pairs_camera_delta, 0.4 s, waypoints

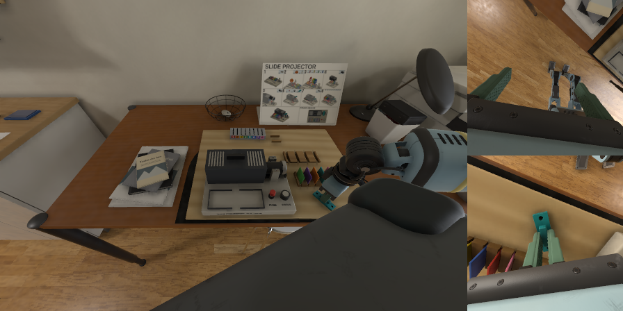R 312 141 524, 1 68 74, -83 42 -37, 11. L -396 37 128, 0 68 74, 91 -30 28, 110. Base. Head -24 47. Camera 520, 0 -68 -73

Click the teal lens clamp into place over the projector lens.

R: position x=-3 y=-28 z=-26 rotation rx=+0.0 ry=+0.4 rz=+0.4 grip=-11 | L: position x=+0 y=+0 z=+0 | base forward=+0 left=+0 turn_left=+0.0
